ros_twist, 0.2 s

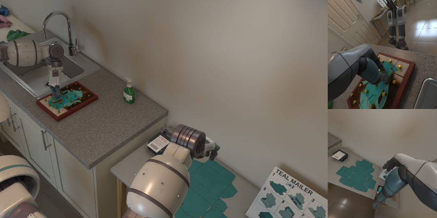R 606 -571 1355, 0 0 -100, 100 0 0, 119, tips 21 -14 152, 30 130 154, 6 130 155. L 622 472 982, 0 -1 -100, 51 86 -1, 0, tips 21 -41 153, 25 -70 155, 9 -54 85. Base. Camera -73 -968 2286, 57 49 -66, 71 -70 10

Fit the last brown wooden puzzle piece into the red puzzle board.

right_twist: {linear: {x: 0.000, y: 0.000, z: 0.000}, angular: {x: 0.00, y: 0.00, z: 0.00}}
right_gripper: {position: 0.119}
right_thumb: {thumb_x: 0.000, thumb_y: 0.000, thumb_z: 0.000}
right_index: {index_x: 0.000, index_y: 0.000, index_z: 0.000}
right_middle: {middle_x: 0.000, middle_y: 0.000, middle_z: 0.000}
left_twist: {linear: {x: 0.003, y: 0.015, z: -0.032}, angular: {x: 0.00, y: 0.00, z: -0.04}}
left_gripper: {position: 0.000}
left_thumb: {thumb_x: 0.000, thumb_y: 0.000, thumb_z: 0.000}
left_index: {index_x: 0.000, index_y: 0.000, index_z: 0.000}
left_middle: {middle_x: 0.000, middle_y: 0.000, middle_z: 0.000}
cmd_vel: {linear: {x: 0.000, y: 0.000}, angular: {z: 0.00}}
